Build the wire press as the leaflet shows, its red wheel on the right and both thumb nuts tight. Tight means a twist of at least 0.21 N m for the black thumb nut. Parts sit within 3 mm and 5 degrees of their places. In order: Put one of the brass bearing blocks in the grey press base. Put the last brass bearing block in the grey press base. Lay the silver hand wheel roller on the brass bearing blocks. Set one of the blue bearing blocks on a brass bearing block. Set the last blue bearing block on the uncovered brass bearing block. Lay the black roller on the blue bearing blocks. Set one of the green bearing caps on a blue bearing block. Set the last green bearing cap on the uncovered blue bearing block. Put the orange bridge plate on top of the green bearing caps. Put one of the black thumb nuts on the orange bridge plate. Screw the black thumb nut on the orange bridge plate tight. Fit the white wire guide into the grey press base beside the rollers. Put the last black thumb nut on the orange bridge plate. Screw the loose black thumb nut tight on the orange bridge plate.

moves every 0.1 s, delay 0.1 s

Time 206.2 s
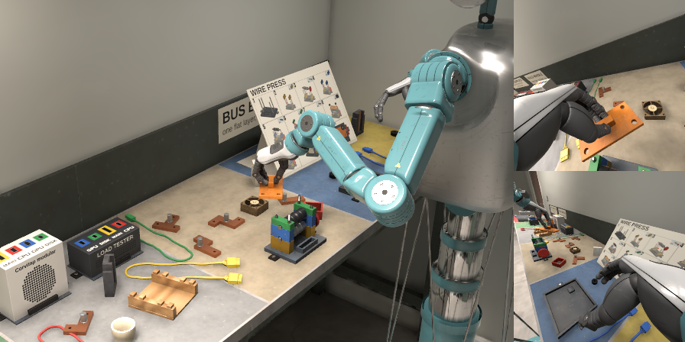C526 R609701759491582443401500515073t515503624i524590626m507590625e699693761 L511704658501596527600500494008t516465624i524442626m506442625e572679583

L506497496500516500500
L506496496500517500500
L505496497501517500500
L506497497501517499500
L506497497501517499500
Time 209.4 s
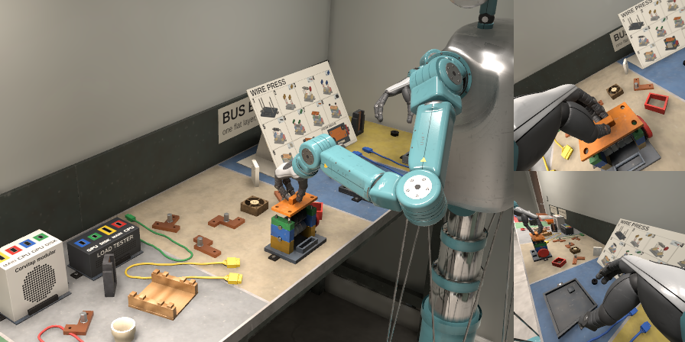C526 R609701759491582443401500515073t515503624i524590626m507590625e699693761 L526712650517596523579501439008t515465624i524442626m506442625e586670570

L500503500
hold
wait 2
L500499500
L500500500500500501500
L500502500
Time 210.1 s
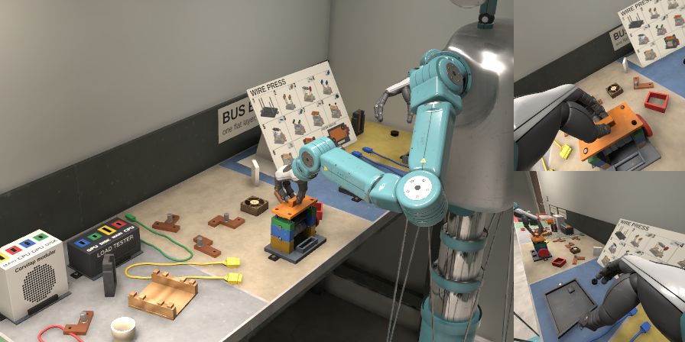C526 R609701759491582443401500515073t515503624i524590626m507590625e699693761 L526714650517596523579501439008t515465624i524442626m506442625e586670571

L500504500
L500505500
L500505500501500500500
L500504500
L500503499
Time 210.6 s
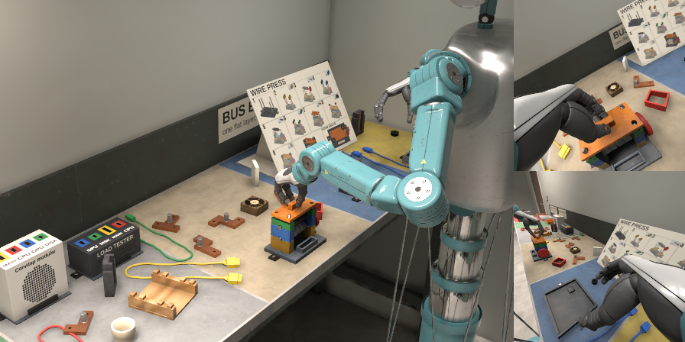C526 R609701759491582443401500515073t515503624i524590626m507590625e699693761 L525716650516596523579502439008t515465624i524442626m506442625e587671571

hold
hold
hold
L500500500t502487496i499507497m500506497
Lt501500500i500501500m500501500
Lt500501500i500499500m500499500
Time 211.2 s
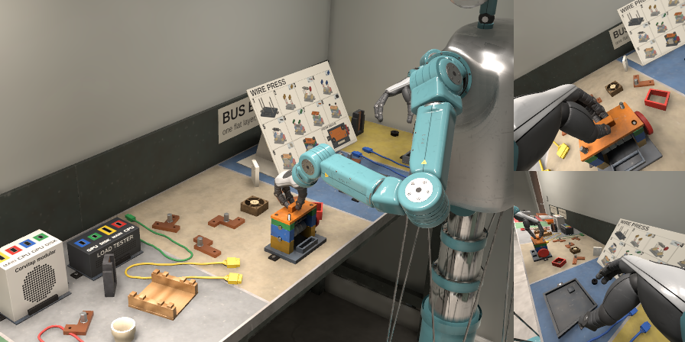C526 R609701759491582443401500515073t515503624i524590626m507590625e699693761 L525718650516596524579502439009t515466625i524442626m507441625e587672571

Lt500501500i500498500m500498500
Lt500501500i500498500m500498500
Lt500502500i500497500m500497500
Lt500507500i500493500m500493500
Lm500494500
Lt500504500
hold
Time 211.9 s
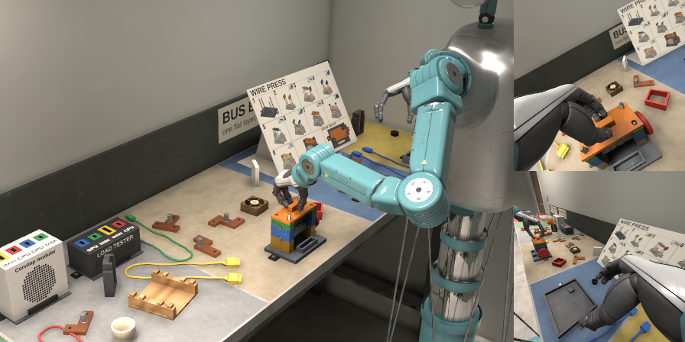C526 R609701759491582443401500515073t515503624i524590626m507590625e699693761 L525718650516596524579502439024t515473625i524434626m507434625e587672571

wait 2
L500498500
L500495500
L500488500
L501481500
L500477500
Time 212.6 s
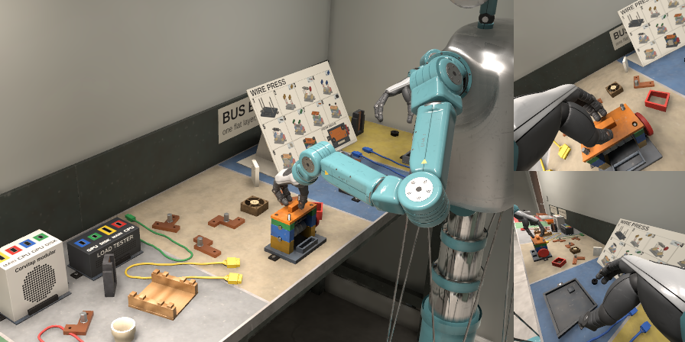C526 R609701759491582443401500515073t515503624i524590626m507590625e699693761 L525715650516596524579502439026t515474625i524433626m507433625e587671571

L500478501
L500484501
L500493500
hold
hold
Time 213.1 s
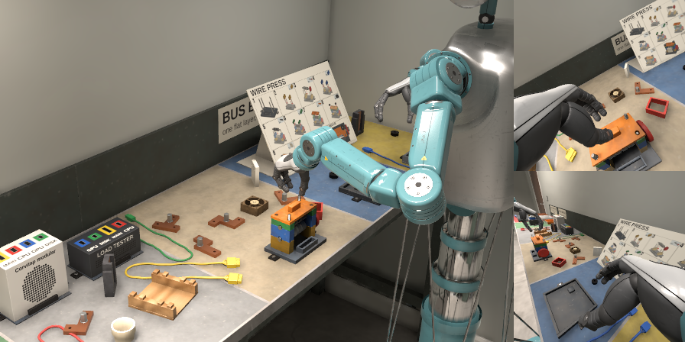C526 R609701759491582443401500515073t515503624i524590626m507590625e699693761 L526706650516596524579502439026t515474625i524433626m507433625e585669570

L502500505500501501500t500501500i500499500m500499500
L504500512499503501500t500507500i500493500m500493500
L509500525498506501500t500510500i500490500m500490500e481497504
L513501536498509502500
L516503546498511502500
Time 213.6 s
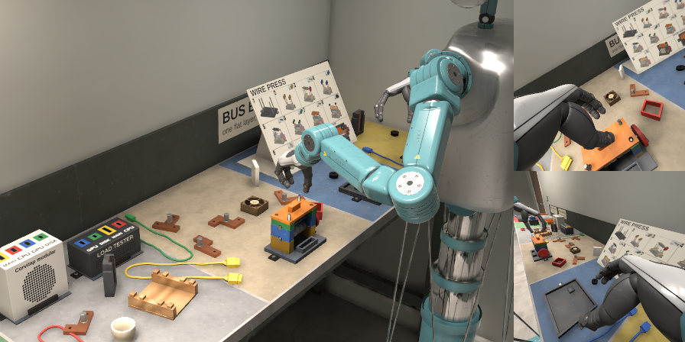C526 R609701759491582443401500515073t515503624i524590626m507590625e699693761 L528707657516597521576502435041t515481625i524425626m507425625e581668571

L519504552497512503500
L520505554497513503500
L520506554497513503500e472527543
L520508554498513503500e481534550
L520509555498513503500e487533554
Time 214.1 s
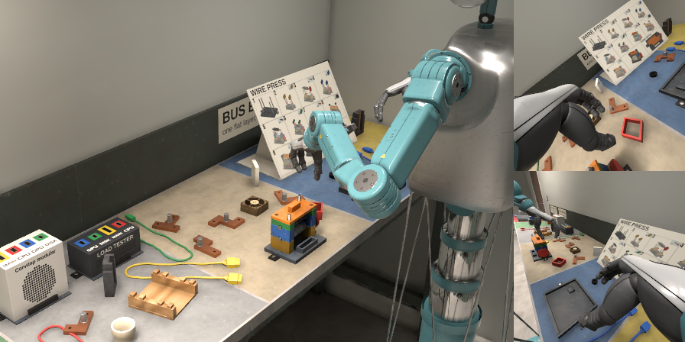C526 R609701759491582443401500515073t515503624i524590626m507590625e699693761 L538709683514598512560501420046t515484625i524423626m507423625e564674585

L521510554498513503500e490528555
L521511554498513504500e493523554
L520512553498513504500e496519553
L520513553499513504500
L520515552499513504500
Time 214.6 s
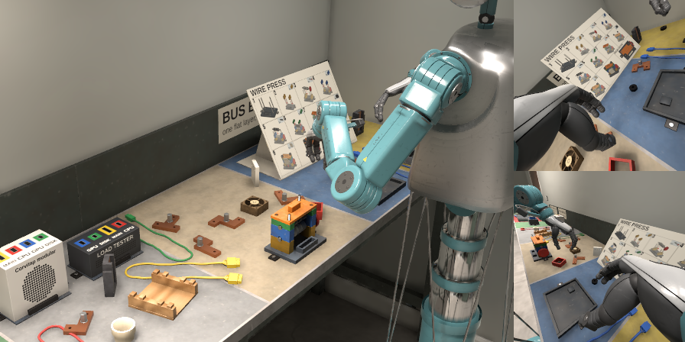C526 R609701759491582443401500515073t515503624i524590626m507590625e699693761 L548715711510599505539500408046t515484625i524423626m507422625e559688614

L520516551499513504500
L519517551499513504500
L519517551499513504500
L518517547500512504500
L517517542500511503500
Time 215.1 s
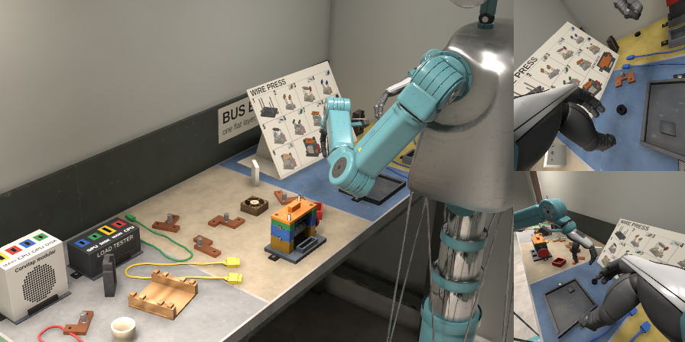C526 R609701759491582443401500515073t515503624i524590626m507590625e699693761 L559724737503600500516500401046t515484625i524423626m507422625e561691640

L513514532500508503500
L508509522500506502500
L504505511
L501502503501501500500
hold
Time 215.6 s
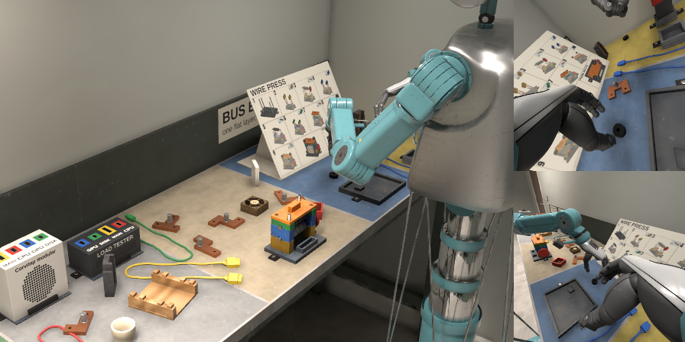C526 R609701759491582443401500515073t515503624i524590626m507590625e699693761 L564729750500600500505500400046t515484625i524423626m507422625e564690654

hold
hold
L500504500
L500509501
L500518501
L500525502
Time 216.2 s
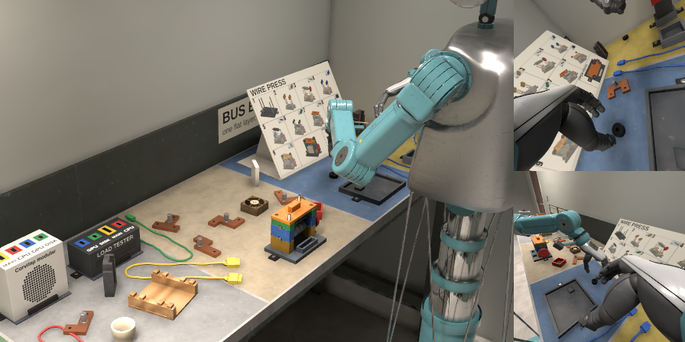C526 R609701759491582443401500515073t515503624i524590626m507590625e699693761 L563731750500600500505500400046t515484625i524423626m507422625e564690654

L500528502500499499500
L499526501
L499519500
L500512500
hold
